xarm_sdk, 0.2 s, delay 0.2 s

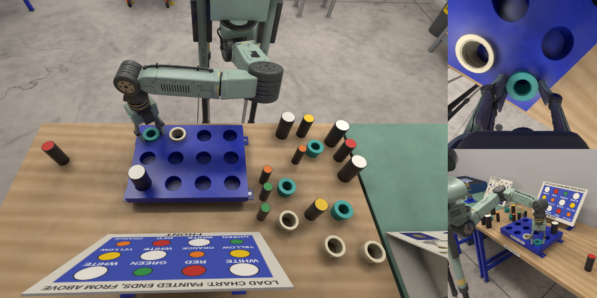R 564 -309 77, 0 0 -100, 62 -79 0, 59. Base. Camera 1078 -81 770, -54 3 -84, 2 100 3
arm.set_servo_cartesian([564.0, -309.3, 77.4, -179.9, -0.2, 38.0])
arm.set_gripper_position(420)
base.move(0.0, 0.0, 0.0)

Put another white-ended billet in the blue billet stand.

arm.set_servo_cartesian([563.4, -304.6, 93.6, -179.9, -0.1, 37.9])
arm.set_gripper_position(516)
